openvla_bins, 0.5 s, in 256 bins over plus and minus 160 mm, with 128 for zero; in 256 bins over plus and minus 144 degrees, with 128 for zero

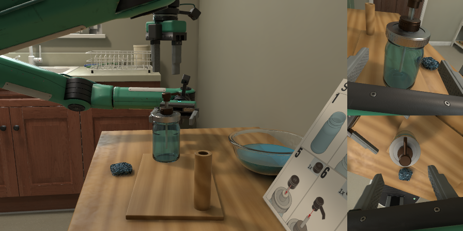R -21 -124 840, 0 97 24, 66 18 -73, 70. L -6 12 934, -23 33 -92, -97 -5 22, 110. Base. Camera 343, 1 -97 -24

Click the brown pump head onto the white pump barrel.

128 118 126 128 128 128 161 135 103 147 128 128 128 254 128 128 128
